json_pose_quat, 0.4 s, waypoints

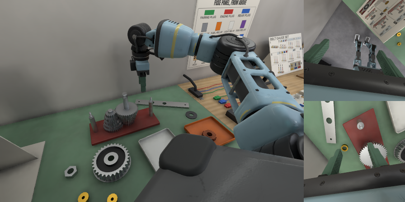R 518 -493 182, 1 -1 -100, -74 68 -1, 59. L 425 260 398, 0 0 -100, 0 -100 0, 110. Base. Head -54 36. Camera 155 -71 493, 48 -65 -58, -81 -59 0
{"right": {"position": [0.518, -0.493, 0.182], "rotation": [0.003, -0.403, 0.915, -0.004], "gripper": 0.059}, "left": {"position": [0.425, 0.260, 0.398], "rotation": [0.000, -1.000, 0.000, 0.000], "gripper": 0.110}, "base": [0.000, 0.000, 0.000], "head": [-0.937, 0.624]}

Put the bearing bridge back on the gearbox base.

{"right": {"position": [0.502, -0.580, 0.140], "rotation": [-0.001, -0.308, 0.951, -0.004]}, "left": {"position": [0.425, 0.261, 0.398]}, "head": [-0.936, 0.624]}
